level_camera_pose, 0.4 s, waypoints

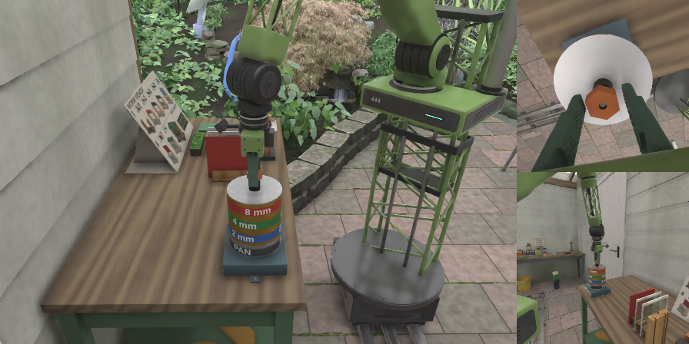R -11 484 807, 0 100 0, 8 0 100, 47. Base. Camera 1499, 0 50 87, 100 0 0
R497621452500600500508500600047 B500500500

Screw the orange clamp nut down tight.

R497621452500600500508500600007 B500499500
